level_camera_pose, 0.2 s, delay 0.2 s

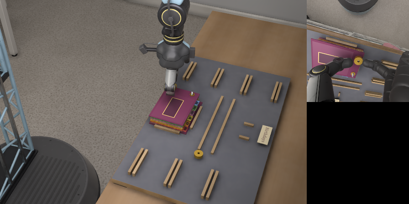R 53 928 1102, 1 100 1, 17 -1 99, 24, tips 0 -25 158, 30 123 158, 0 22 160, -30 125 157. Camera 1002, -1 67 74, 100 1 0
R513732526501600501517499599024t500500500i500500500m500500500r500500500

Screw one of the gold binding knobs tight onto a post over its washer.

R513732526501600500492500600013t500506500i500502498m500495500
